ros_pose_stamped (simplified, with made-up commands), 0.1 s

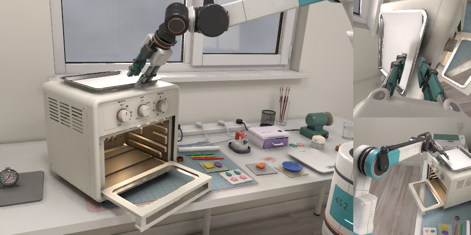R 752 -389 414, 30 -57 -76, -36 68 -64, 38. Camera 1011 652 614, -34 -89 -30, -94 35 4
pose: {position: {x: 0.7518, y: -0.3889, z: 0.4137}, orientation: {x: -0.224, y: 0.912, z: -0.333, w: 0.081}}
gripper: {position: 0.0379}

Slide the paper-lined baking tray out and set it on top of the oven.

pose: {position: {x: 0.7426, y: -0.3719, z: 0.4315}, orientation: {x: -0.224, y: 0.910, z: -0.340, w: 0.081}}
gripper: {position: 0.0433}
